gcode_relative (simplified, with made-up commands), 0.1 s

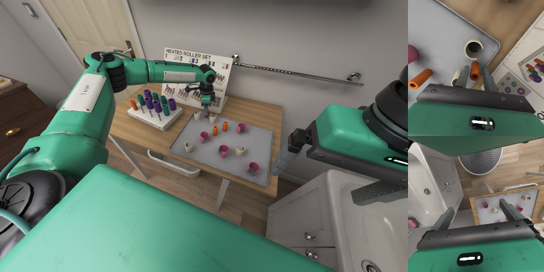R 269 -105 347, 0 1 -100, 0 100 1, 110. L 685 247 53, 0 0 -100, 94 34 0, 34. Camera 126 30 559, 58 24 -77, 38 -92 0

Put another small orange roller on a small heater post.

T2 G91 G1 X0.0 Y0.0 Z0.0 A0.0 B0.0 C0.0 S18.9
